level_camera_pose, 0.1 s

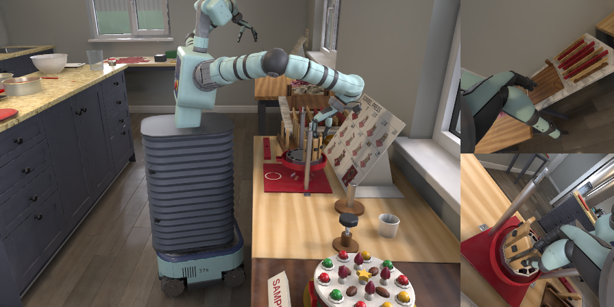R 319 460 1240, 0 100 3, -100 0 -5, 5, tips 13 30 105, 17 48 105, 3 47 106. L 92 200 2123, 0 100 0, -98 0 -20, 81, tips 13 10 103, 18 -89 104, 3 -90 105. Base. Camera 629, -1 39 92, 100 2 0
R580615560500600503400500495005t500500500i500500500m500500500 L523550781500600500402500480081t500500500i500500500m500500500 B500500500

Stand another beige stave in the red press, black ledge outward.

R580616560500600503400500495000t501515494i500491497m500494497
